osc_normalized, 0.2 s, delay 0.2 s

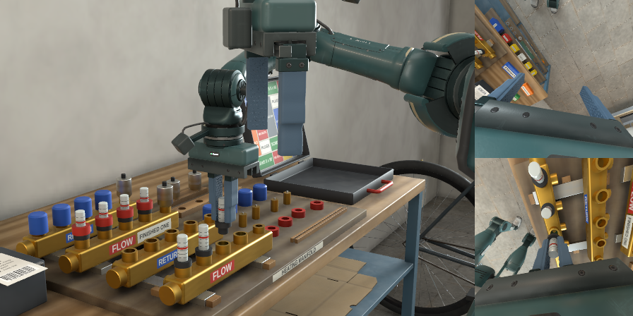R 475 -190 137, 0 0 -100, 71 -70 0, 15. L 504 230 362, 0 0 -100, 0 100 0, 110. Base. Camera 660 817 480, -20 -95 -24, -98 20 0

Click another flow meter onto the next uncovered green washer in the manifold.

[0.000, 0.000, -0.019, 0.000, 0.000, 0.000, 0.78, 0.000, 0.000, 0.000, 0.000, 0.000, 0.000, -1.00, 0.000, 0.000, 0.000]
